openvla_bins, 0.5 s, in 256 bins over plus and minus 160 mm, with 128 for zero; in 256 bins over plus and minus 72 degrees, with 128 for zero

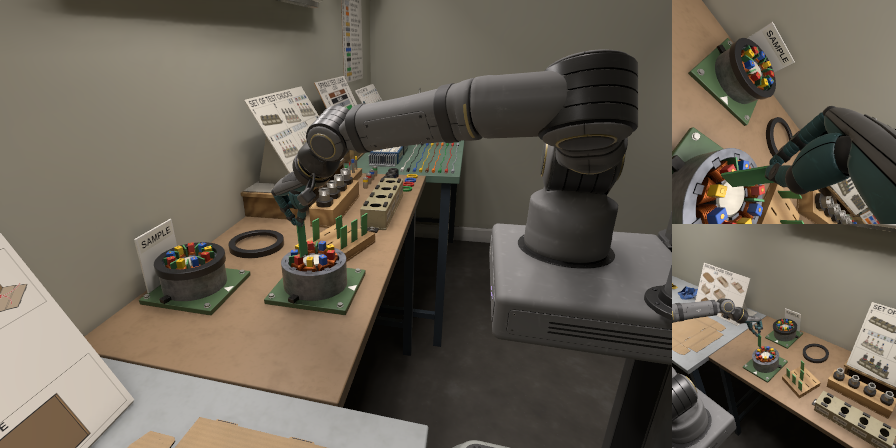R -73 -6 764, 14 76 63, -84 -25 49, 0, tips 13 33 104, 14 44 105, 6 37 53. Base. Camera 1274, -5 -92 -38

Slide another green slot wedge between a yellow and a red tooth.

129 157 140 131 127 129 0 128 128 128 128 128 128 128 128 128 128 128 128
